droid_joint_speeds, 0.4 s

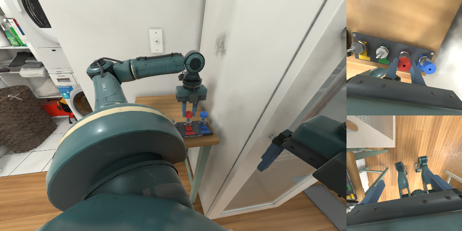R joints 111 5 -77 105 -66 98 -76, 283 56 167, 0 0 -100, 0 -100 0, 110. L joints 46 101 -33 122 103 -97 99, 303 422 90, 0 0 -100, 96 -29 0, 32. Torso joints 256. Base. Head 65 36. Camera 67 79 379, 34 73 -59, 90 -43 0

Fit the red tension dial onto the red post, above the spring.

[0.00, 0.00, 0.00, 0.00, 0.00, 0.00, 0.00, 0.00, -0.02, 0.01, -0.04, 0.01, -0.02, 0.06, -0.01, 0.78, 0.000, 0.000, 0.000, 0.000, 0.00, 0.00]
